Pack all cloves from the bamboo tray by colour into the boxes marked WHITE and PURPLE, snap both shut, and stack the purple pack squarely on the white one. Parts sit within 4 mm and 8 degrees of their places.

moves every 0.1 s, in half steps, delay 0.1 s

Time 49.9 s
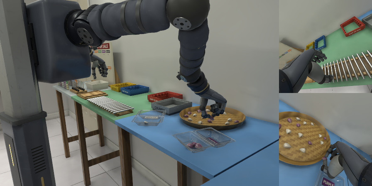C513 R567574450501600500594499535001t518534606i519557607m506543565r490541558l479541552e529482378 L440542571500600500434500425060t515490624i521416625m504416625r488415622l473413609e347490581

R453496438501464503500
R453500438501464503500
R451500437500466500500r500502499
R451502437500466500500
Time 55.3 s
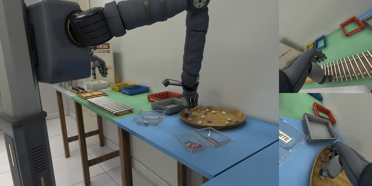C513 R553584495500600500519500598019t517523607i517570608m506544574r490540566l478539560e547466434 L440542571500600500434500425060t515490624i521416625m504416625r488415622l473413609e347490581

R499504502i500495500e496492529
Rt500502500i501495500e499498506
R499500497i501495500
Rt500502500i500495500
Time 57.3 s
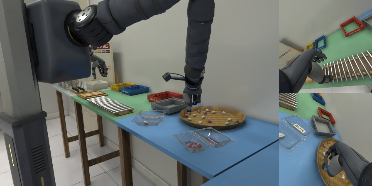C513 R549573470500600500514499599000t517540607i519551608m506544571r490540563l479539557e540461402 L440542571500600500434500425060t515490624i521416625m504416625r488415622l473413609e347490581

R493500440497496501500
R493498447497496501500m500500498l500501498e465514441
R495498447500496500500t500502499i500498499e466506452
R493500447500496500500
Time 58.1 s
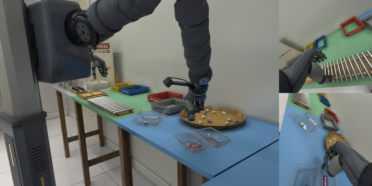C513 R545574444500600500507500600000t517540607i519551608m506544568r490541561l479540555e523466375 L440542571500600500434500425060t515490624i521416625m504416625r488415622l473413609e347490581

R490526419500494500500e466510468
R492538440e481520479
R495542461497496501500
R498538484
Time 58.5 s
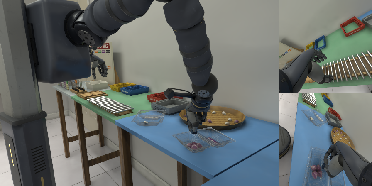C513 R543581428500600501503499600000t517539605i519551607m506544568r490541561l479540555e516469368 L440542571500600500434500425060t515490624i521416625m504416625r488415622l473413609e347490581

R499526497
R500512500
hold
hold
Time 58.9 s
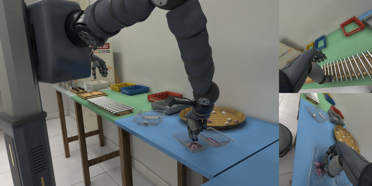C513 R543585427500600500503500600000t517539605i519551607m506544568r490541561l479540555e518472369 L440542571500600500434500425060t515490624i521416625m504416625r488415622l473413609e347490581

hold
R500488500500508500500t500501500i501500500
R500472500500516500500t500494501i499507501m500500502r500500502l500500502
R499458502500524500500t500488501i498516501m500500505r500499503l500499504
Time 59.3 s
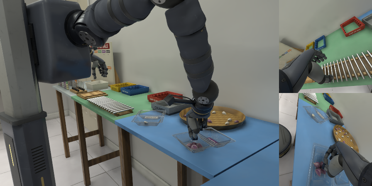C513 R543583427500600500507500600000t517539606i520552607m506544568r490541561l479540555e517471368 L440542571500600500434500425060t515490624i521416625m504416625r488415622l473413609e347490581

R499452502500530500500t499485501i497518501m500500506r500498503l500499504
R503464503500532500500t500489500i498512500m500500503r500500502
R505482509500534500500m500500501r500500502
R507496510500536500500
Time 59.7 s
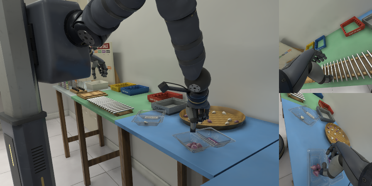C513 R544575428500600500529500596018t517524606i517570608m506543574r490540565l478539559e512463367 L440542571500600500434500425060t515490624i521416625m504416625r488415622l473413609e347490581

R507500510500536500500
R507500510500536500500
R506500511500536500500
R507500514501536498500
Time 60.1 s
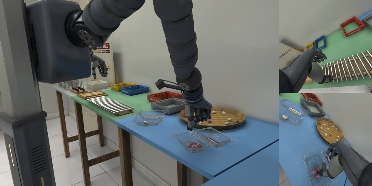C513 R545574430499600500554500584019t517523606i517571608m506543574r490540566l478539559e511463366 L440542571500600500434500425060t515490624i521416625m504416625r488415622l473413609e347490581

R511500516501536498500
R517498525500534500500
R522500534500534500500
R528500545500536500500
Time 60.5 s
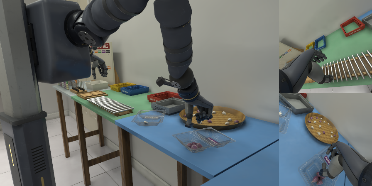C513 R548574435500600500575500566019t517523606i517571608m506543574r490540566l478539559e513466366 L440542571500600500434500425060t515490624i521416625m504416625r488415622l473413609e347490581

R534500552500536500500
R536500557500536500500
R539500561498536499500
R541500562498536499500
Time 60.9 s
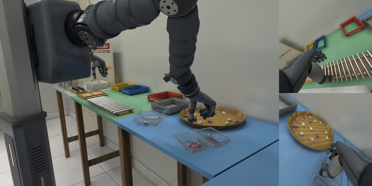C513 R556574446500600501590500543019t517523606i517571608m506543574r490540566l478539559e522475371 L440542571500600500434500425060t515490624i521416625m504416625r488415622l473413609e347490581

R541500562501534498500
R540500563501534498500
R540500563498536499500
R539504561498536499500
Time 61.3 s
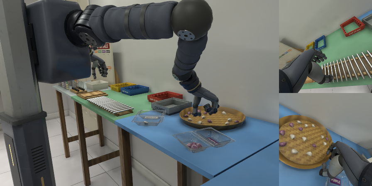C513 R565574460500600501598500518019t517523606i517571608m506543574r490540566l478539559e532488382 L440542571500600500434500425060t515490624i521416625m504416625r488415622l473413609e347490581

R538512558500534500500
R531524549500528500500
R524532539501522498500
R516532524501514498500
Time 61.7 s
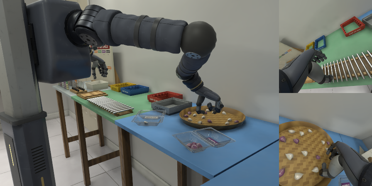C513 R572578472499600500600501494019t517523606i517571608m506543574r490540566l478539559e539499396 L440542571500600500434500425060t515490624i521416625m504416625r488415622l473413609e347490581

R507526510
R502516501
hold
R498502499
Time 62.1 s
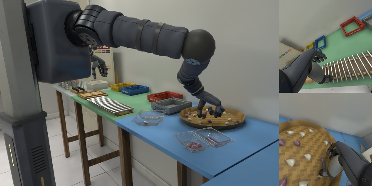C513 R574583474500600501599500490019t517523606i517571608m506543574r490540566l478539559e540504402 L440542571500600500434500425060t515490624i521416625m504416625r488415622l473413609e347490581

hold
hold
hold
R500514500t500505500i501495500
R499526497
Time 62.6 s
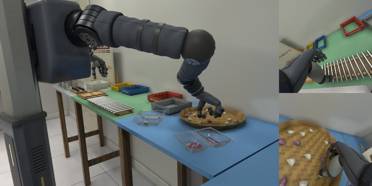C513 R574584474500600501599500490019t517523606i517571608m506543574r490540566l478539559e540504402 L440542571500600500434500425060t515490624i521416625m504416625r488415622l473413609e347490581

R498526499i500495500
R500518500i500495500
R500510500t500501500i500495500
Rt500502500i500495500
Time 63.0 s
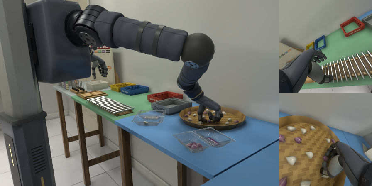C513 R574588474500600501599500490011t517528606i518564607m506543574r490540566l478539559e540506403 L440542571500600500434500425060t515490624i521416625m504416625r488415622l473413609e347490581

R498504499t500503500i500495500
Rt500504500i500495500
Rt500504500
Rt500501499i500499499
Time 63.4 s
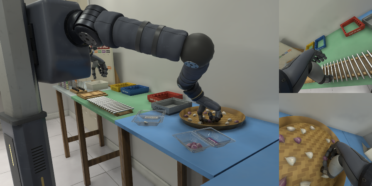C513 R574588474500600501599500490006t517531607i518560608m506543574r490540566l478539559e540506403 L440542571500600500434500425060t515490624i521416625m504416625r488415622l473413609e347490581

Rt501502498i501497498m500500497r500500498l501500498
R498502499i501496498r500500497
R498494499t500503499m500500497r500500497l501500497
R498484499i500495499m500500497r500500497
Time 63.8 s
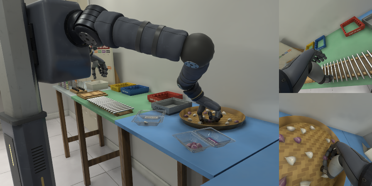C513 R573588474500600501599500490005t518532605i518560607m506543571r490540563l479539557e540506403 L440542571500600500434500425060t515490624i521416625m504416625r488415622l473413609e347490581

R499466497m500500497r500500497l500500498
R493450490500498500500i501494497m500500497r500500497l500500498
R477446468500488500500
R460450443500480500500m500500497r500501498l500501498
